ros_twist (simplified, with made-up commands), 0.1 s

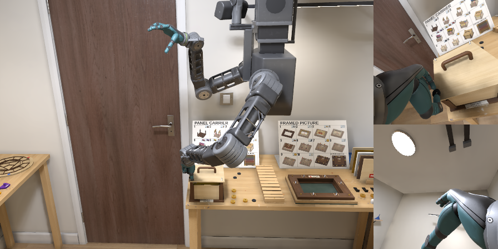R 503 91 834, 53 77 -34, 48 6 88, 96, tips 15 -12 123, 21 106 124, 4 106 125, -13 107 122. L 379 104 136, -3 -2 -100, -30 96 0, 7, tips 18 -31 107, 18 -61 108, 6 -45 64, -10 -42 57. Base. Camera 210 1599 992, 11 -93 -35, -99 -11 -3

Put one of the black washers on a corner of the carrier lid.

right_twist: {linear: {x: 0.000, y: 0.000, z: 0.000}, angular: {x: 0.00, y: 0.00, z: 0.00}}
right_gripper: {position: 0.096}
right_thumb: {thumb_x: 0.000, thumb_y: 0.000, thumb_z: 0.000}
right_index: {index_x: 0.000, index_y: 0.000, index_z: 0.000}
right_middle: {middle_x: 0.000, middle_y: 0.000, middle_z: 0.000}
right_ring: {ring_x: 0.000, ring_y: 0.000, ring_z: 0.000}
left_twist: {linear: {x: 0.003, y: 0.001, z: -0.026}, angular: {x: 0.00, y: 0.00, z: 0.00}}
left_gripper: {position: 0.000}
left_thumb: {thumb_x: 0.000, thumb_y: 0.000, thumb_z: 0.000}
left_index: {index_x: 0.000, index_y: 0.000, index_z: 0.000}
left_middle: {middle_x: 0.000, middle_y: 0.000, middle_z: 0.000}
left_ring: {ring_x: 0.000, ring_y: 0.000, ring_z: 0.000}
cmd_vel: {linear: {x: 0.000, y: 0.000}, angular: {z: 0.00}}
